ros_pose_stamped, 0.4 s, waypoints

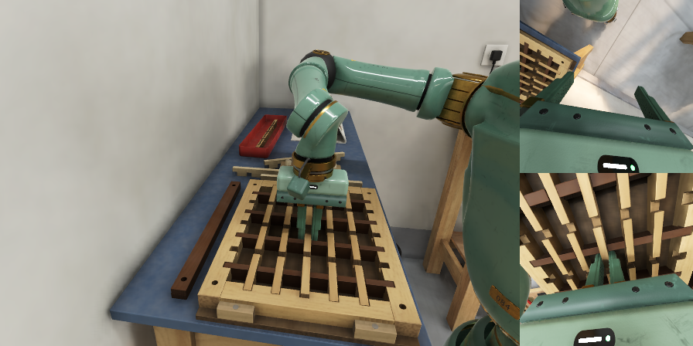R 478 -123 25, 0 0 -100, 94 -34 0, 11. L 356 206 221, 0 0 -100, 0 100 0, 110. Base. Camera 644 323 361, -16 -89 -42, -98 17 0
right_pose: {position: {x: 0.4784, y: -0.1229, z: 0.0254}, orientation: {x: -0.817, y: -0.577, z: -0.001, w: 0.000}}
right_gripper: {position: 0.0112}
left_pose: {position: {x: 0.3562, y: 0.2064, z: 0.2209}, orientation: {x: 0.001, y: -1.000, z: 0.001, w: 0.001}}
left_gripper: {position: 0.1100}
base: {forward: 0.0000, left: 0.0000, turn_left: 0.000}

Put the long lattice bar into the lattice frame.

right_pose: {position: {x: 0.4789, y: -0.1229, z: 0.0209}, orientation: {x: -0.817, y: -0.576, z: -0.001, w: 0.000}}
right_gripper: {position: 0.0242}
left_pose: {position: {x: 0.3563, y: 0.2064, z: 0.2207}, orientation: {x: 0.001, y: -1.000, z: 0.001, w: 0.001}}
base: {forward: 0.0002, left: 0.0001, turn_left: 0.000}
